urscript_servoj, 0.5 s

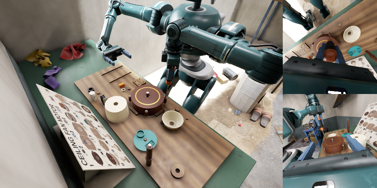R joints 111 72 -139 110 -163 -58 54, 382 -174 1010, 3 100 1, 100 -3 0, 100. L joints 111 41 -88 127 -68 92 -139, 318 115 1039, 1 -1 -100, 71 70 -1, 29. Torso joints 359. Base. Camera 784 460 1485, -46 -54 -71, -75 66 -1
servoj([1.9291, 1.2617, -2.4277, 1.9248, -2.8380, -1.0075, 0.9401]) # right
rq_move(24) # right
servoj([1.9404, 0.7103, -1.5407, 2.2093, -1.1895, 1.6041, -2.4195]) # left
rq_move(188) # left
set_torso([0.359])
set_base([0.000, 0.000, 0.0000])

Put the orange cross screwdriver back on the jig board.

servoj([1.9472, 0.7095, -1.5314, 2.2026, -1.1772, 1.6133, -2.4232]) # left
rq_move(255) # left
